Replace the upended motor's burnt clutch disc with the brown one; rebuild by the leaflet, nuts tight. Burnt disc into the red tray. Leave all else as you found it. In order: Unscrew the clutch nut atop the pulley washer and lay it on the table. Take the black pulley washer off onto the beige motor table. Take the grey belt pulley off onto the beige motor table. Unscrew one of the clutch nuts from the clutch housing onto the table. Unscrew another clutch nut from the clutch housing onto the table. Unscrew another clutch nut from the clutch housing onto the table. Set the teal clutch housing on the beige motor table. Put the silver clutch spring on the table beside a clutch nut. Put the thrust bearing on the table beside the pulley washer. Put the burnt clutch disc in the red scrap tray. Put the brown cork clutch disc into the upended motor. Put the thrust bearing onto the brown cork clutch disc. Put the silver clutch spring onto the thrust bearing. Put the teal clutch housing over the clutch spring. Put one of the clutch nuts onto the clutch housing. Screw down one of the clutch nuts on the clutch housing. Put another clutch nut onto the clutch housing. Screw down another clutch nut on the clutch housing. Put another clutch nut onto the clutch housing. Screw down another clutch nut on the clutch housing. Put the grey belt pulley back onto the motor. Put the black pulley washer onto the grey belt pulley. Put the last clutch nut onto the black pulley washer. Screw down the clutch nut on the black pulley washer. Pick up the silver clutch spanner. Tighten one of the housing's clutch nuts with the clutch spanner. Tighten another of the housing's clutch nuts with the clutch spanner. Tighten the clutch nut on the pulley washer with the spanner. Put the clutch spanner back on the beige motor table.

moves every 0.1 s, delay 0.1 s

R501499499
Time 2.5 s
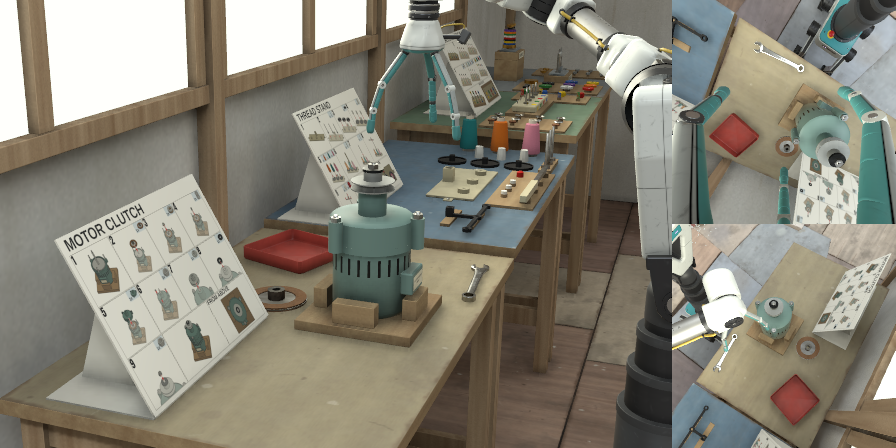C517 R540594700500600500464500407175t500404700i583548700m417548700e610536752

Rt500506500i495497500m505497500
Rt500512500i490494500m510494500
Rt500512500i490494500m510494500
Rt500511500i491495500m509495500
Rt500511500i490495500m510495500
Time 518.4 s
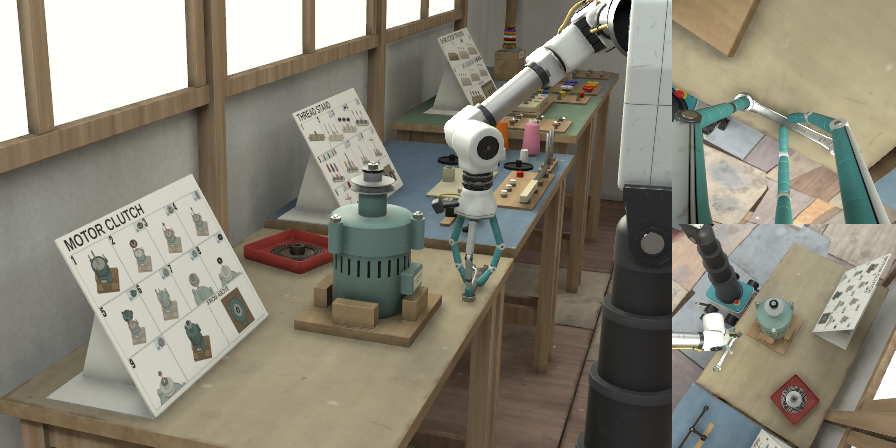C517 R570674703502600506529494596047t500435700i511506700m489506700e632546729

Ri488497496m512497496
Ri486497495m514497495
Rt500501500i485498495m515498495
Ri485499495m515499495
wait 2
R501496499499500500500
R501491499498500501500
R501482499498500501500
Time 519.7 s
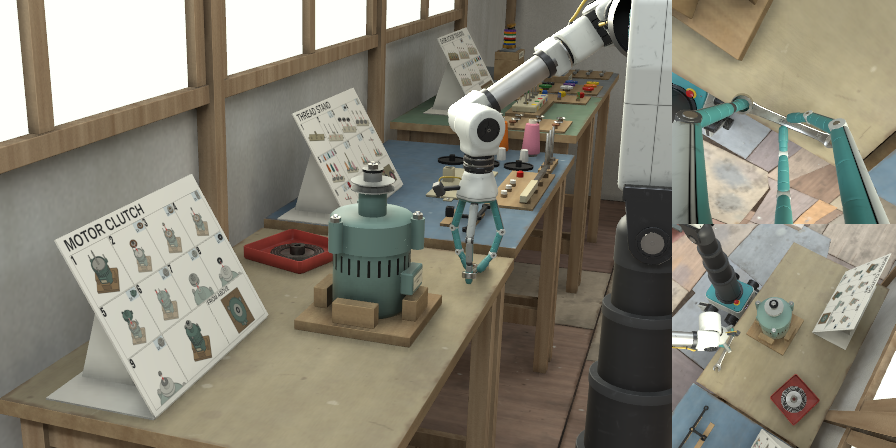C517 R569664703501600502529498596046t500436700i511505700m489505700e637543729

R468479504497502500500
R457486505498503500500
R452491506498503501500
R451492506498504501500
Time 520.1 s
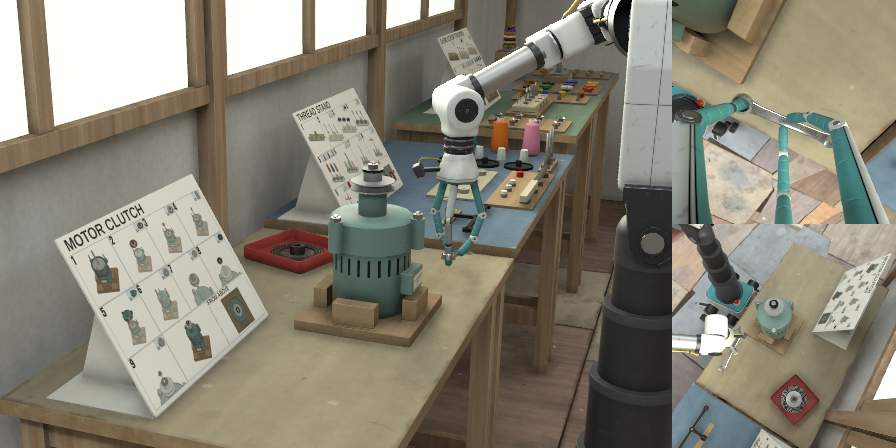C517 R558657705500600499531501595046t500436700i511505700m489505700e634543729

R452493506498503501500
R456495500498503501500
R463498492498502502500e471504498
R474500484498502502500
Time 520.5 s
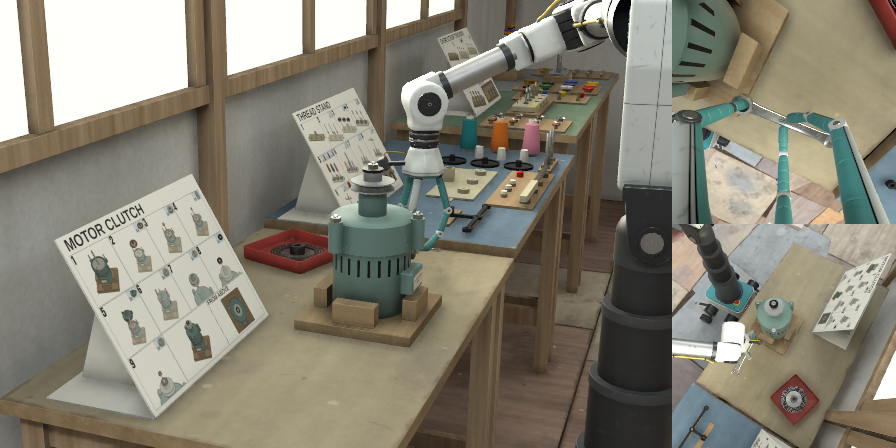C517 R541656707499600495535505594046t500436700i511505700m489505700e622546729

R485503482498501502500
R494505485496500502500
R499508492495500502500
R500508497494500503500
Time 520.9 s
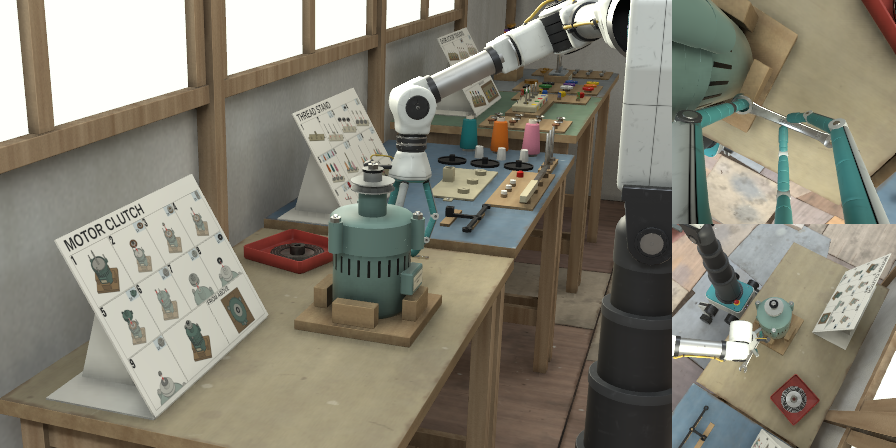C517 R535657701497600491536509593046t500436700i511505700m489505700e615547729

R501509499494500503500
R501509500494500503500
R501509499494500503500
R501508499493500503500
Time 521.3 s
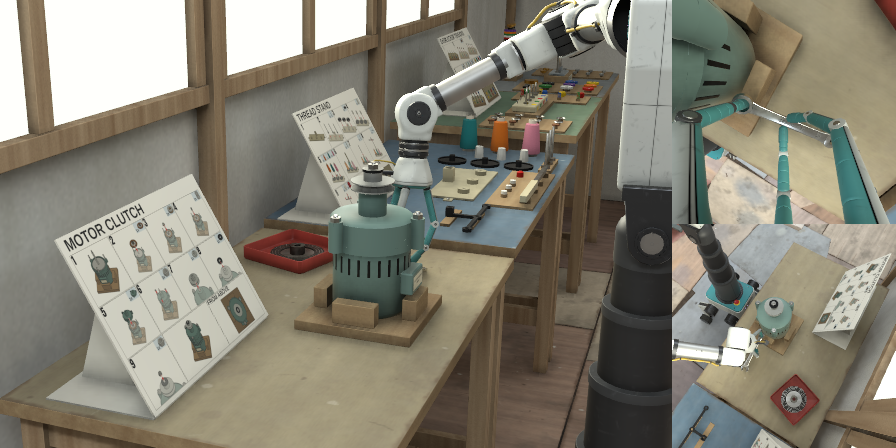C517 R535661701494599485535516592046t500436700i511505700m489505700e617549729

R501508499494500502500
R500505500496500502500
R500502499498500501500
hold
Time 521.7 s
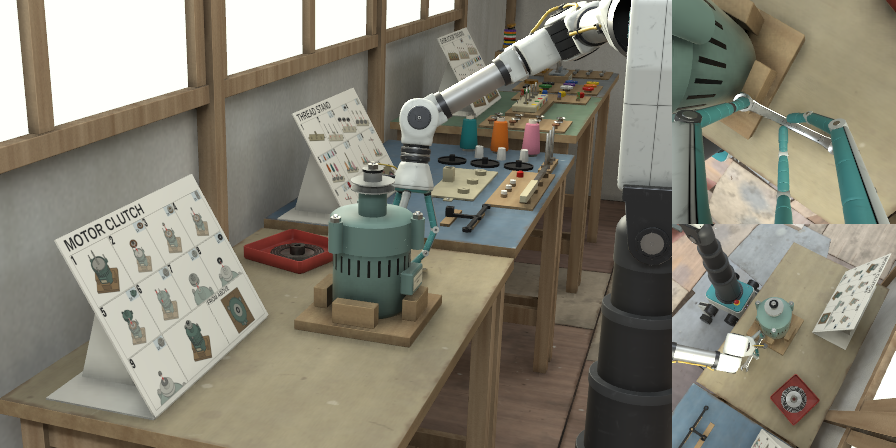C517 R535663700491597477535524591046t500436700i510505700m489505700e619550729

hold
hold
Rt500499500i506503499m494503499
Ri505503499m495503499
Ri505503499m495503499
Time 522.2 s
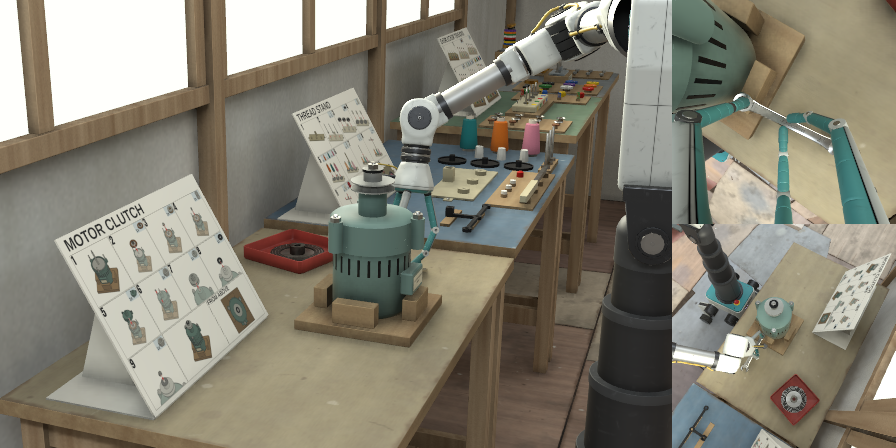C517 R535663700491597477535525590047t500435700i511505699m489505700e619550728

Ri508504500m493504500
Ri508505501m492505501
hold
hold
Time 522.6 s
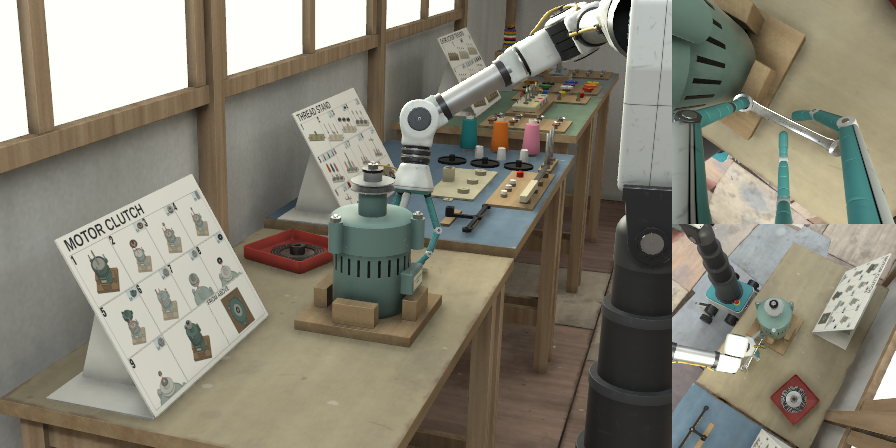C517 R535664700491597477535525590061t500435700i520511699m480511699e619551728

Rm500501500
hold
hold
R501504498493500501500
R501508498485499502500
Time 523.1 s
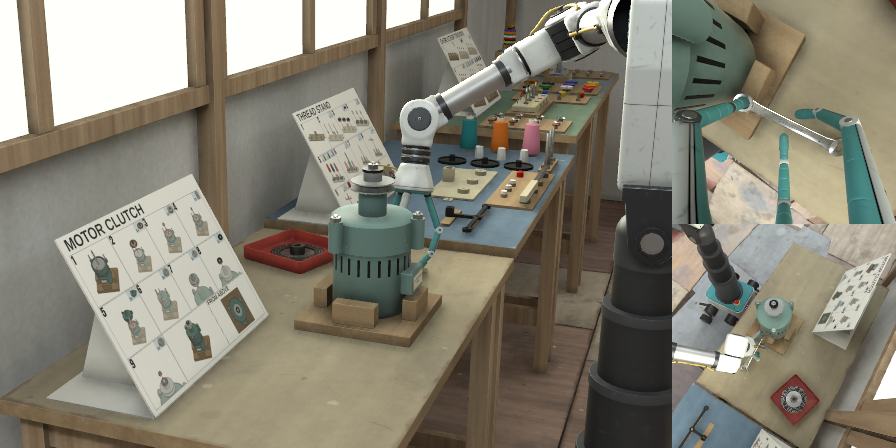C517 R535664700491597477535525590066t500435700i522513700m477513700e619551728

R501512499480499503500
R499511500480499504500
R499507500486500503500
hold
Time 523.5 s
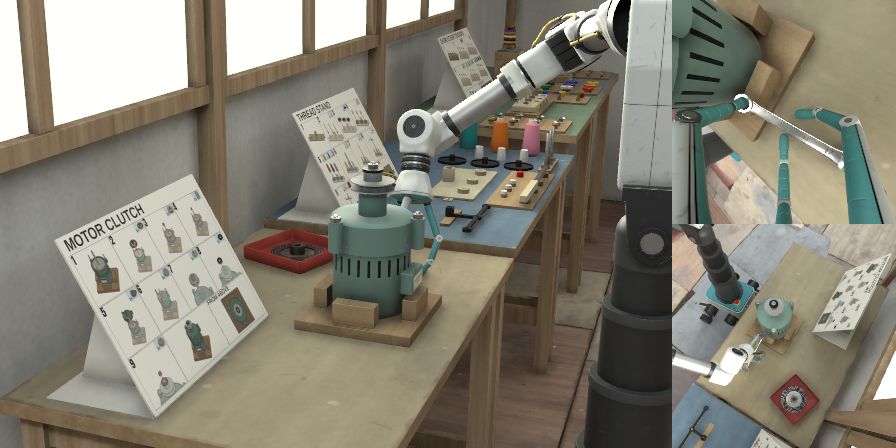C517 R534667699489589455533546583066t500435700i522513700m477513700e619555728

hold
hold
hold
Ri497499501m503499501
Rm503498501
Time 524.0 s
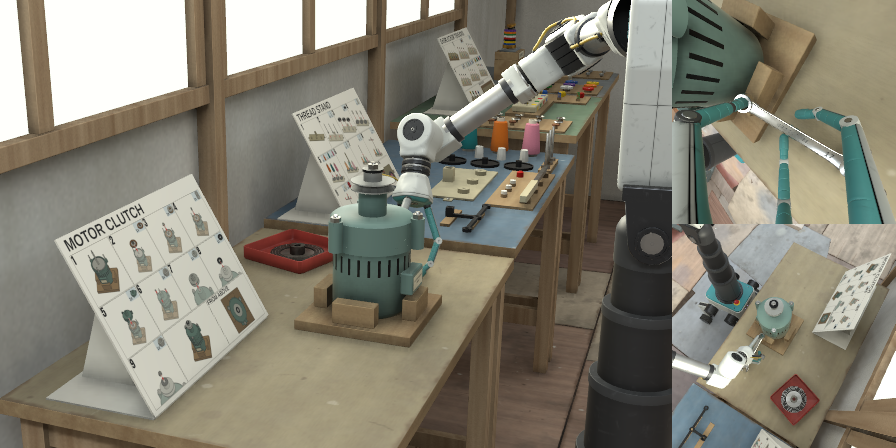C517 R534668699488587452533549581066t500435700i522513700m477513700e619557727

Ri497498500m503498500
Ri496497500m504497500
Ri496497499m504497499
Ri496498500m504498500
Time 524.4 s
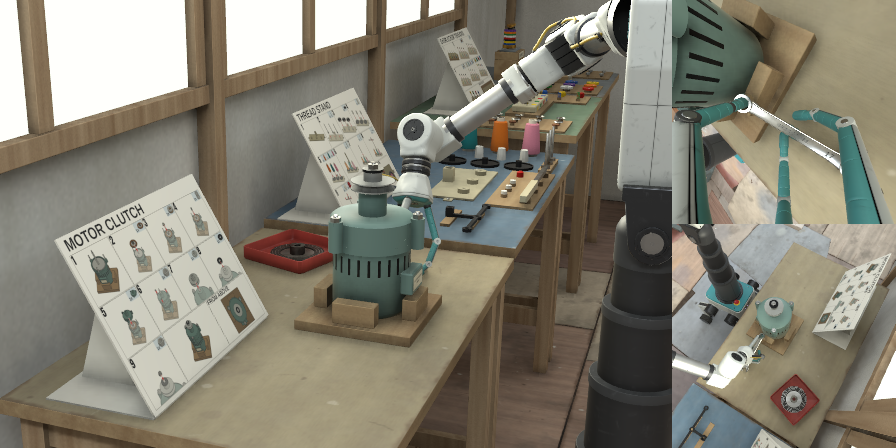C517 R534668699488587452533549581059t500435700i518510700m482510700e619557727

Ri496498499m504498499
Ri496498500m504498500
Ri496498499m504498499
Ri496498500m504498500
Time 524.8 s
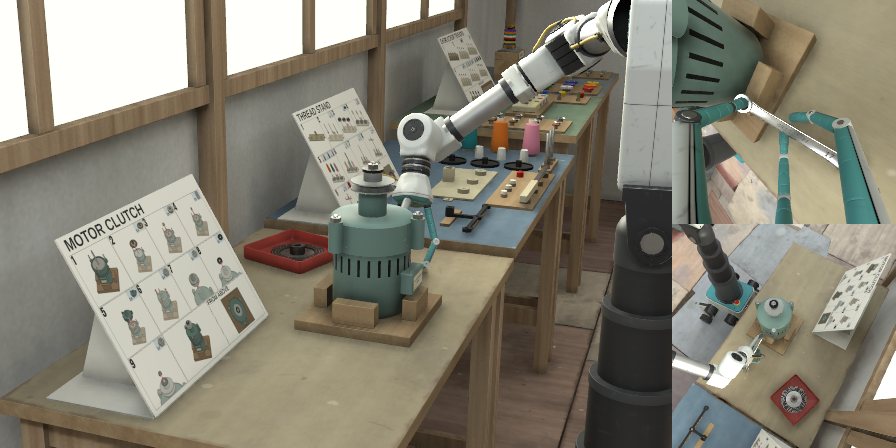C517 R534668699488587452533549581051t500435700i513508700m487508700e619557727

Ri496498499m504498499
Ri496498499m504498499
Ri496497499m504497499
Ri496498500m504498500
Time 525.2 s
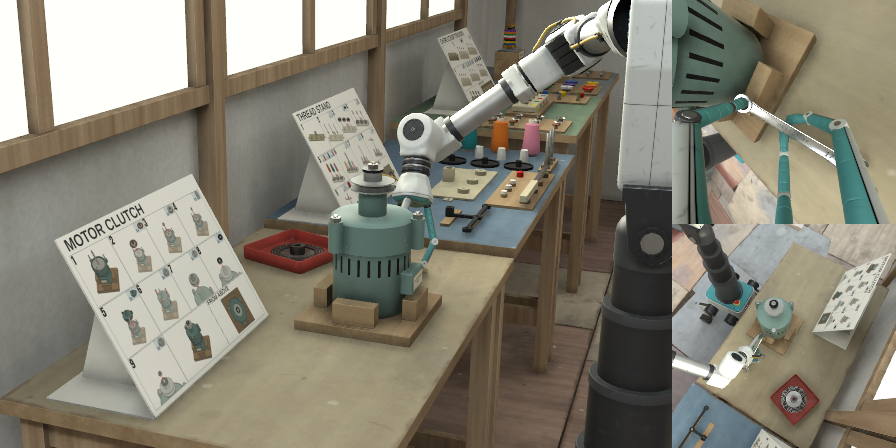C517 R534668699488587452533549581044t500435700i508505699m491505699e619557727

R501496499502500500500i496498500m504498500
R501493500504500499500i496498499m504498499
R501490501506500498500i495497498m505497498
R502489502506500498500i494496498m506497498
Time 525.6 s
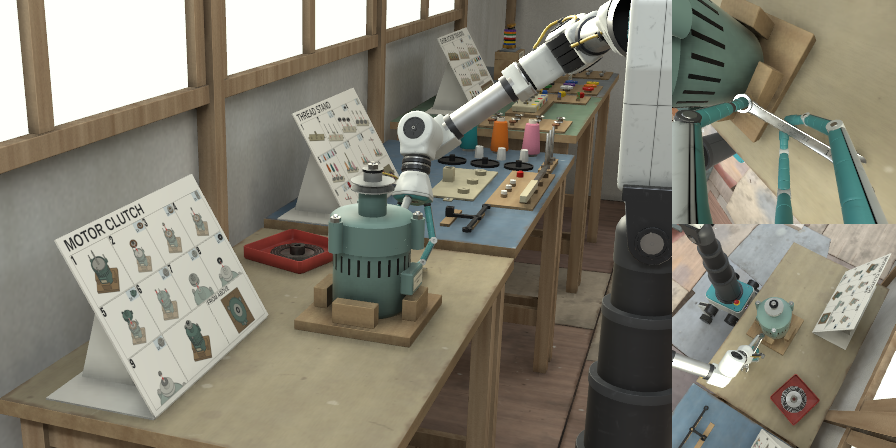C517 R534667699488588455533546582040t500435700i506503699m494503699e620556727

R503486505507500498500i494497498m506497498
R505483509508500497500i494498498
R505480511509500497500i494499498m503500499
R505480512510500497500i496500498
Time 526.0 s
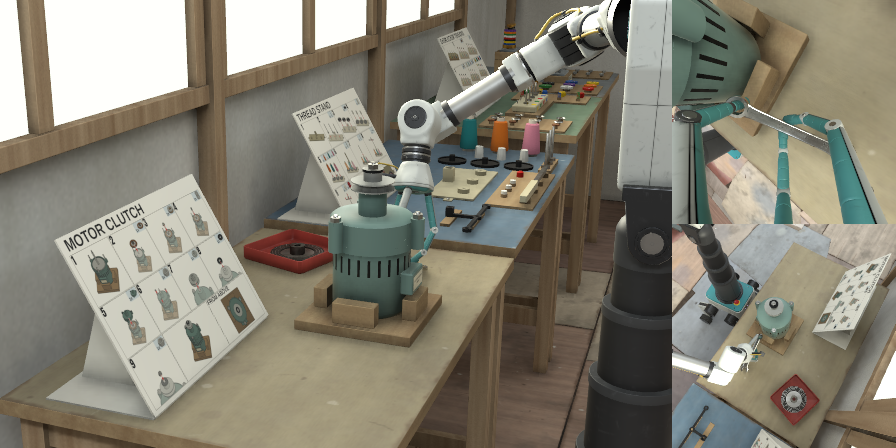C517 R536662702491592463534538586038t500435700i505501699m495501698e621553728

R505480512510500497500t500501500
R506480512510500497500i495501498m503500499
R505481509513499496500i493501498
R504482507516499495500t500498500
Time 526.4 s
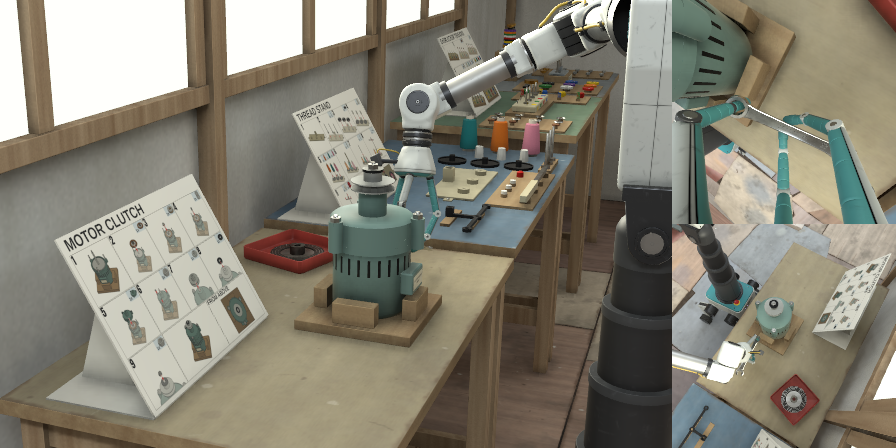C517 R538656707494596474535526590037t500436700i505502698m494502699e623548729

R503483505518500495500i493500498
R503484505519500494500t500496499
R503484504519500494500t500496499i494499498
R503484504519500494500e482493499
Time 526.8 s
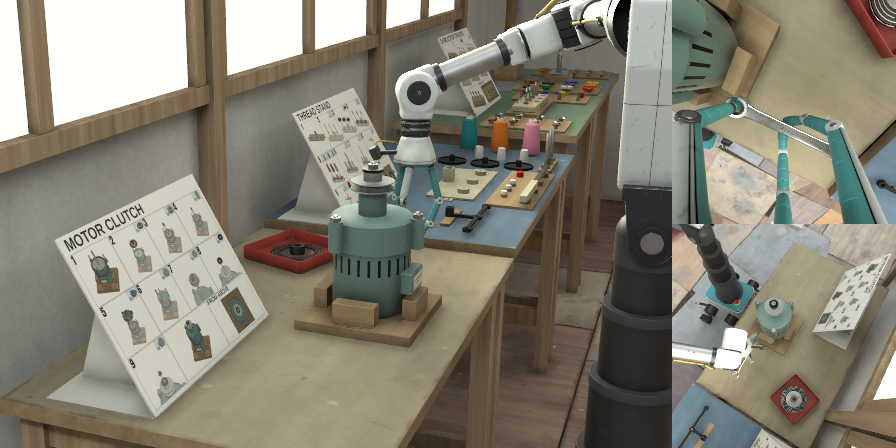C517 R539651711501600495536504593038t500435699i503502698m493501699e621545729

R503485505519500495500t500501501i499500500
R503486505518500495500t500503501
R502490503513500496500t500503501i499500500
Ri497500499m505500499
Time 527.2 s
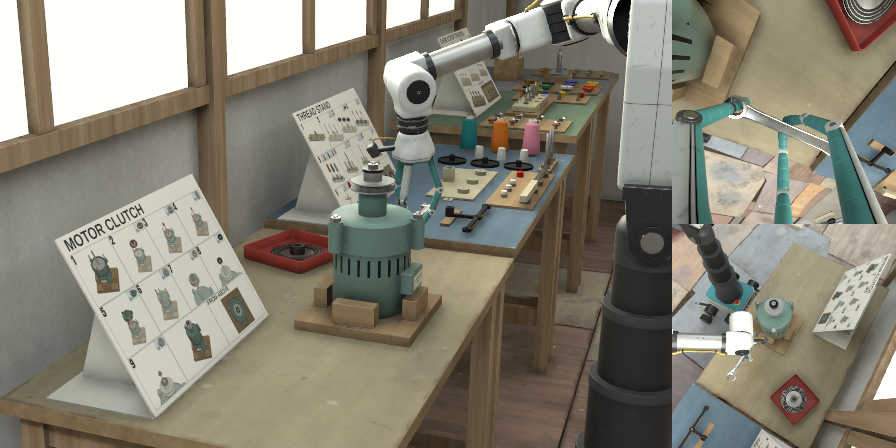C517 R541646715507598517535482592038t500436700i505502699m494502699e615543729

Rt500499500i496500498m507500498
Ri495500498m508501497
Rt500497499i494500498m507500498
Ri496500499m503500499
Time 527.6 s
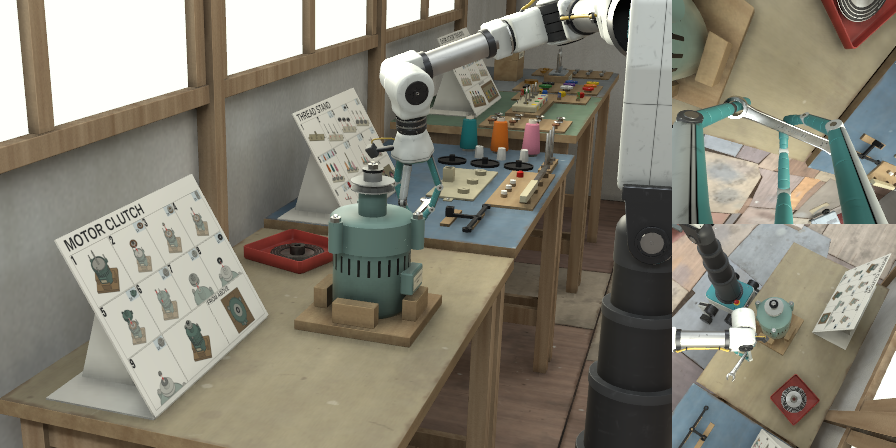C517 R541645715509598520535478591037t500436700i505502699m496502698e613543729

Rt500498499i497500499
Rm502500499
hold
R500493497i496500499
R500484496501500501500t500499501i494499498m504500499
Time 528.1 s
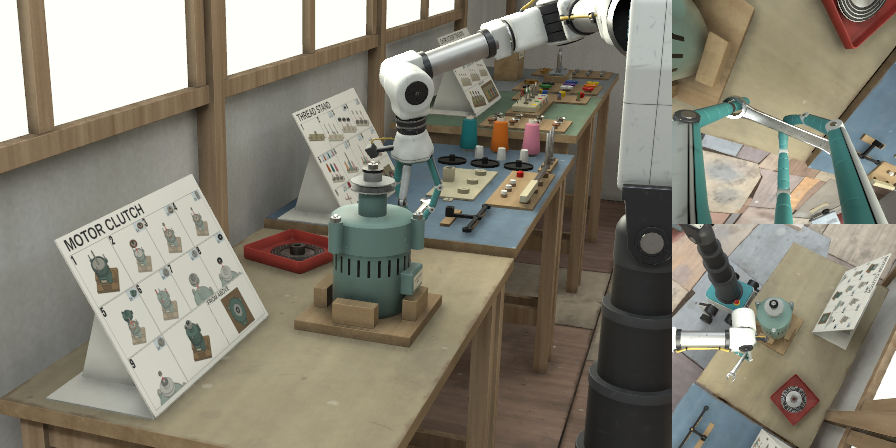C517 R541645715509598520535478591038t500435699i505502699m495502698e613543729

R500471493t500500501i493500497m506500498
R500457490500500502500t500502501i492500497m507500498
R499447486i493500498m504500499
R498442482500499501500t500502500i497500499m503500499
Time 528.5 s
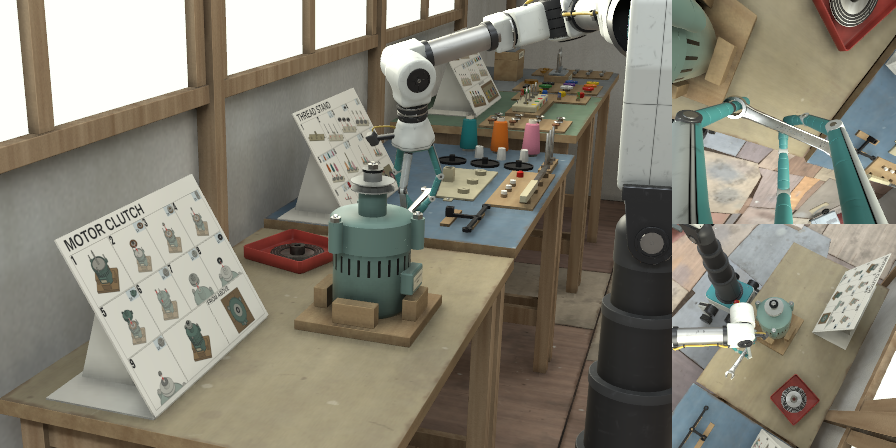C517 R540637714507598521535478591038t500435700i504502698m495502698e615541729

R498443475i498499499
R497446468500499501500t500499499i498499500e491484499
R497448461500499501500t500498499i496498499m504499499e486485498
R497450458500499501500t500497499i495499499m506499499
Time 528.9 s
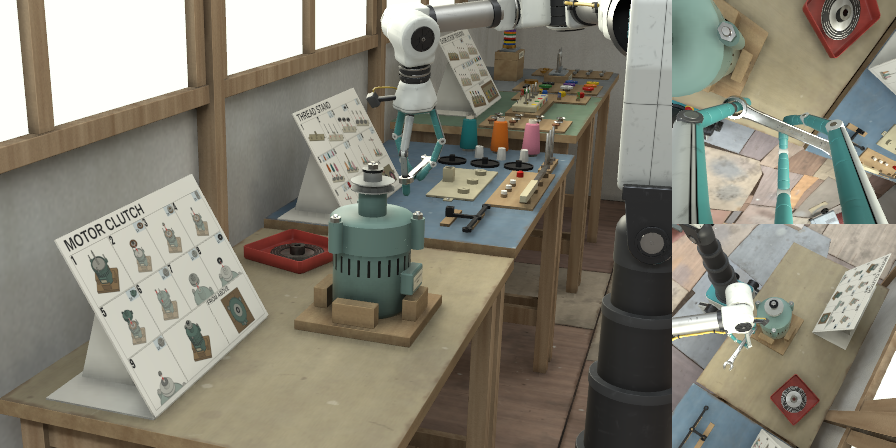C517 R539617706505598521535479591037t500437700i505502698m494502699e614536729

R496455455500499501500i494499498m507500498
R496462451500499501500i495500498m508501498
R496474445500498500500t500498500i496500498m505501498
R495485440500498500500t500499501i497500499m503500499
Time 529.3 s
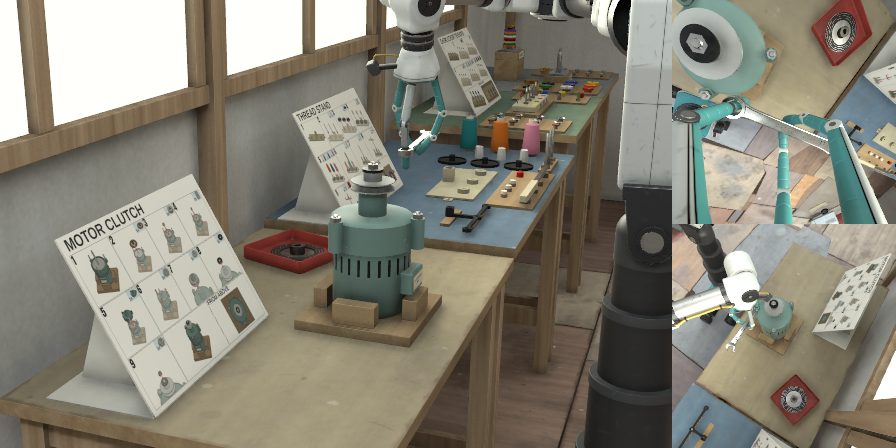C517 R537602691503598521534480592038t500435699i505501699m495502699e606531728

R495498438500498501500t500501501i497500499m502500499e456496486
R495507438500498501500t500502501
R495516440500498501500t500503501i495500499m503500499
R495522441499498501500t500502500i493500498m506499498
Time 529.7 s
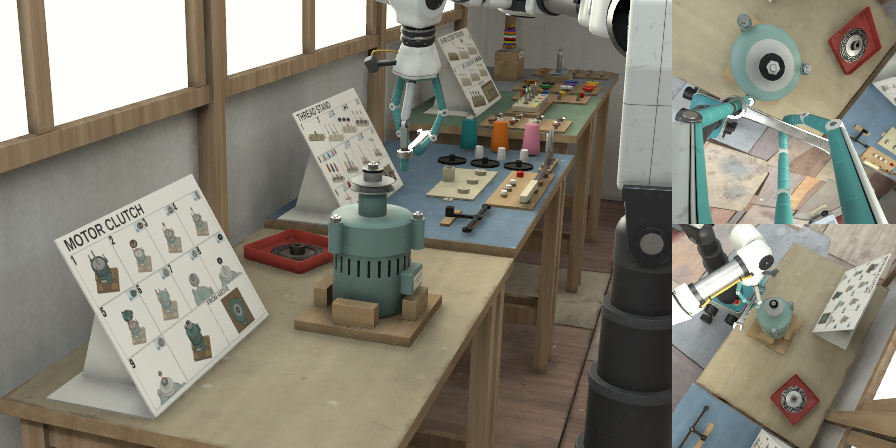C517 R535599672502598521532480593038t500435700i506502699m495502699e589530723

R495526442499498501500t500501499i492500497m507499497
R496527443t500498499i494500498m507500498
R496528444500498502500t500498499i497500499m504500499
R496529444t500497499i498500499m503500499
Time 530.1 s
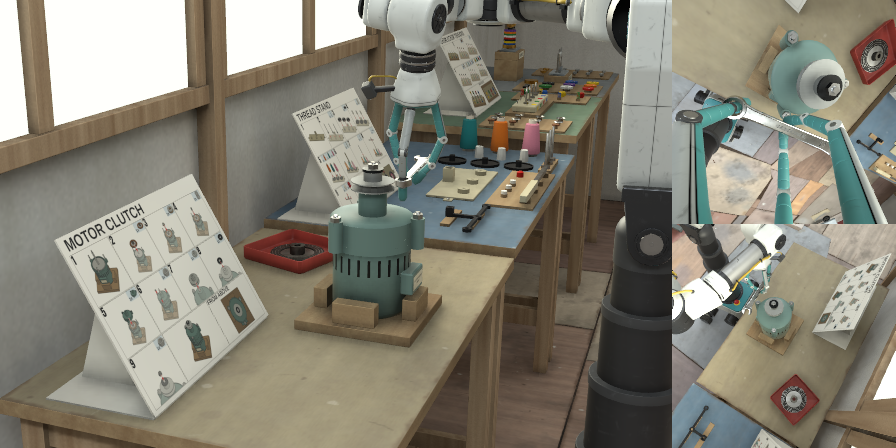C517 R532608649500598521530480593037t500436700i504502698m495502698e571534713

R496530446499498502500t500497499
R496531449t500497500m504500499e467518466
R497530459499498502500i496500499m506500498
R499526472t500501501i494500498m508500497
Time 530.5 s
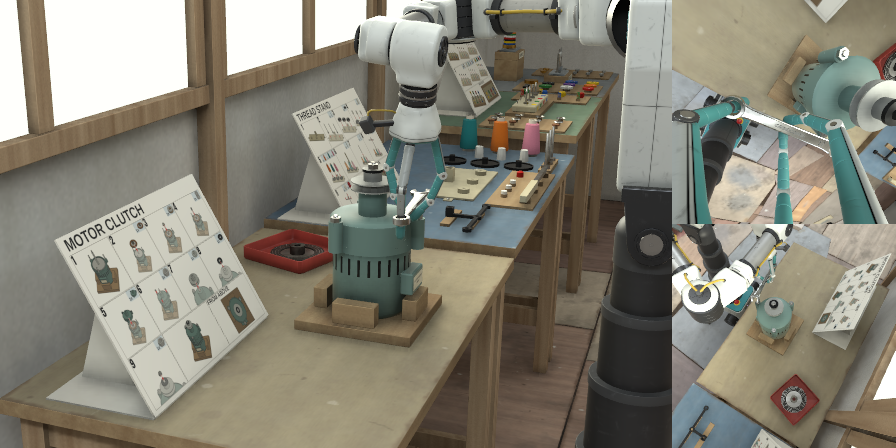C517 R530619631498598520528481594039t500434699i505502698m495502698e556541700

R500519485t500502501i493501498
Rt500502501i494500498m506500498
R501503497t500502501i496500499m503500499
Ri497499499m502499499
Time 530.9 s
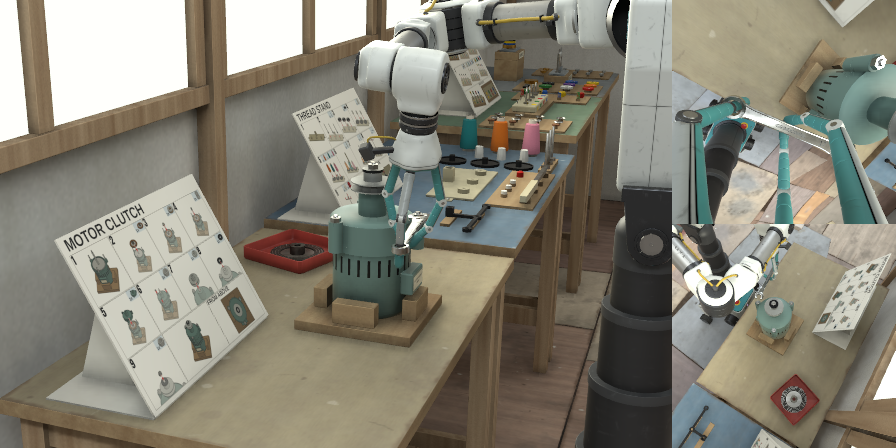C517 R529627623497598520528482594038t500435700i505502698m495502698e551545695

Rt500501499
Rt500499499m504498499
R502499499501499500500t500498499i494498498m505499499
R505500499501497500500t500498499m506500499
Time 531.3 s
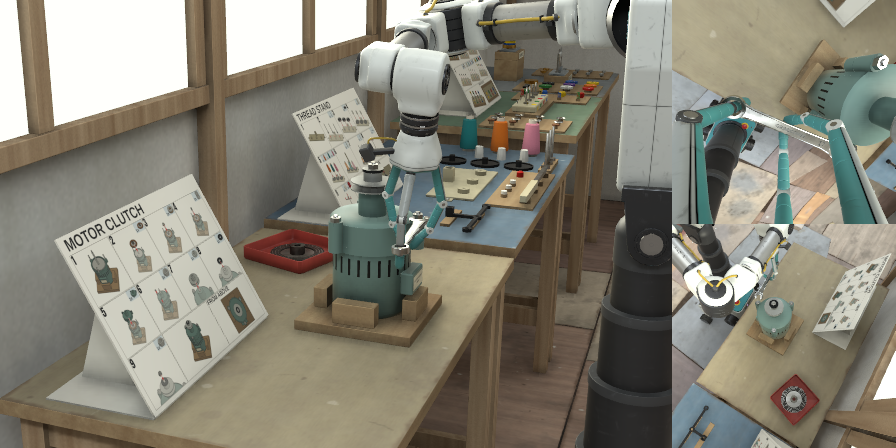C517 R529627623496598520527482594038t500436700i505502699m494502698e551545695

R508501498501494500500i493500498m507500498
R510501498501493500500i495500499m508501498
R510501499501493500500t500499500i497500499m505500498
R510501499501494500500t500500501i497500499m503500499
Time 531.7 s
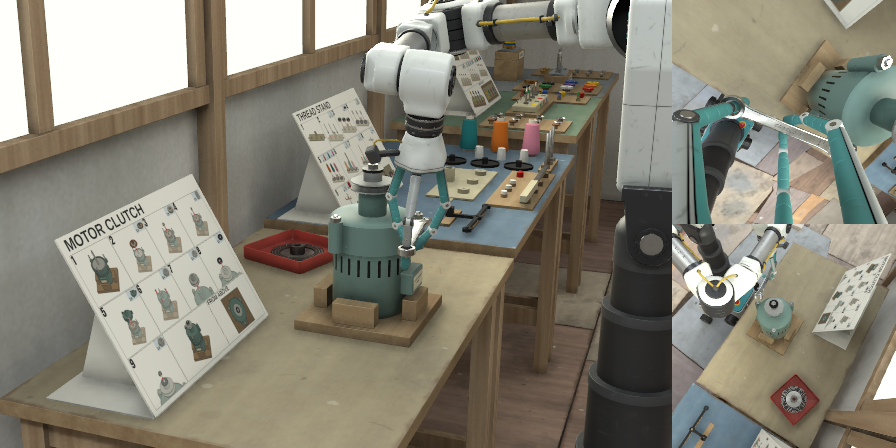C517 R531628623496598520523481595038t500435699i505502698m495502699e551545695

R509501500501495500500t500502501i497500499m502500499
R507500502501495500500t500502501m504500498
R504500504t500501501i496500499m506500498
R502499504i494500498m508500498
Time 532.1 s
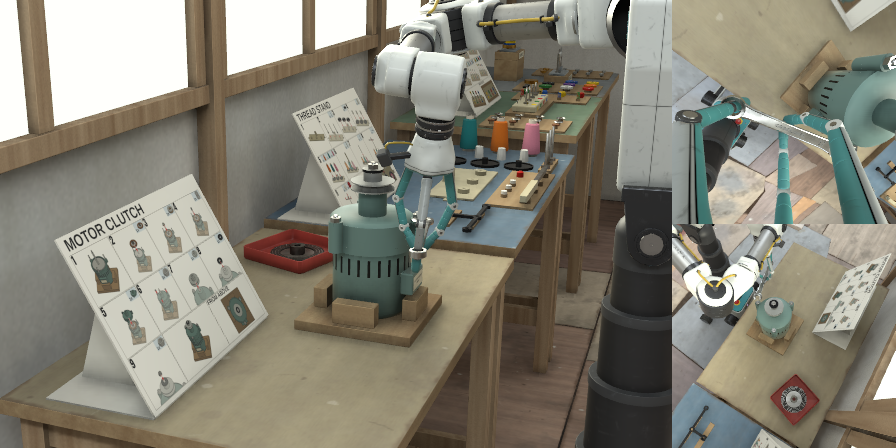C517 R534628624494598521515480597038t500436700i506502699m495502699e552545695

R501499504t500499500i495499498
R500499503t500500499i496500499m504500499
R499499502t500499499i497500499m502500499
R497499501t500500499m501500499
